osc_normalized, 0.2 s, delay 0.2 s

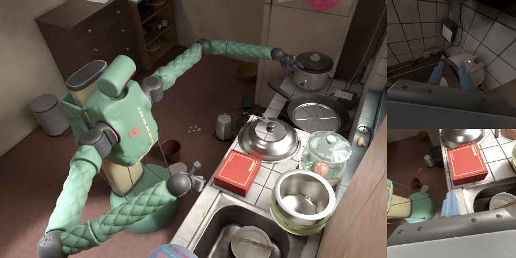R 641 -167 426, 1 71 -71, 100 1 2, 0. L 743 1022 282, 70 41 -59, -65 1 -76, 36. Base. Camera 1072 -794 1537, -40 57 -72, 86 51 -7

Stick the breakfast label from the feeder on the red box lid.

[0.000, -0.003, -0.001, 0.000, 0.000, 0.000, 1.00, 0.000, -0.002, 0.002, 0.000, 0.000, 0.000, 0.35, 0.210, 0.037, -0.001]
